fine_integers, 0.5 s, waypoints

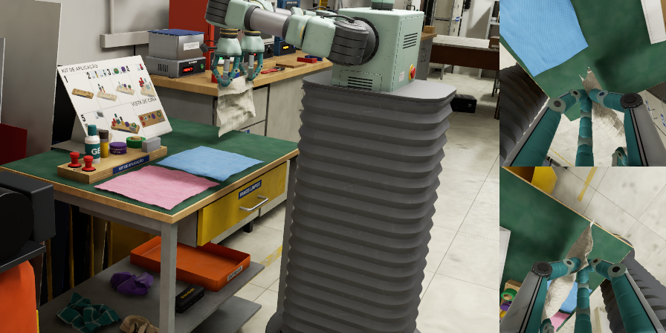R 540 -210 1024, 0 0 -100, -100 0 0, 0, tips 0 -12 145, 5 3 143, -6 4 144. L 533 -29 1028, 0 0 -100, 100 0 0, 6, tips 0 20 144, 6 4 147, -4 5 147. Base. Camera -467 1701 1382, 44 -85 -31, -88 -47 6
54019,-20971,102389,22172,-22199,-22,45,0,-1215,14488,478,291,14308,-559,410,14408,53319,-2929,102813,-22209,-22198,-21,602,0,1975,14418,571,429,14693,-415,452,14676,0,0,0

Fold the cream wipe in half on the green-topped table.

57784,-20356,101070,22184,-22196,-3,0,0,48,13819,-902,-479,13336,860,-537,13369,57586,-2289,102318,-22212,-22208,-42,2216,0,1134,14076,-2019,1134,12983,2029,1195,13008,1,-16,0
